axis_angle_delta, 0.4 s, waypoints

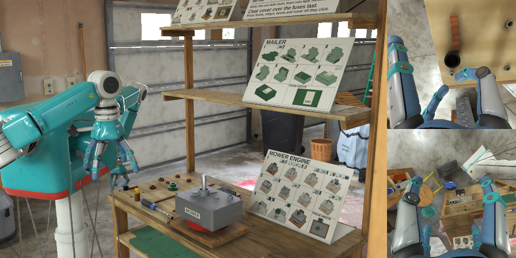R 387 -326 444, 0 1 -100, 0 100 1, 126, tips 0 -73 123, 72 0 123, 0 72 123, -72 0 123. L -79 520 39, -1 0 -100, 99 12 -1, 20, tips 0 17 111, 96 0 109, 0 -17 111, -96 0 109. Base. Camera 906 -1187 751, -31 93 -21, 95 32 -2

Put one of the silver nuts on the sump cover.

right position: 0.0 0.0 0.0; index: 0.0 0.0 0.0; ring: 0.0 0.0 0.0
left position: 0.0 0.0 -2.9; rotation: -0.07 -0.12 -0.99 6.7; gripper: 2.0; thumb: 0.0 0.0 0.0; index: 0.0 0.0 0.0; middle: 0.0 0.0 0.0; ring: -0.1 0.0 0.0
base: 0.0 0.0 0.0
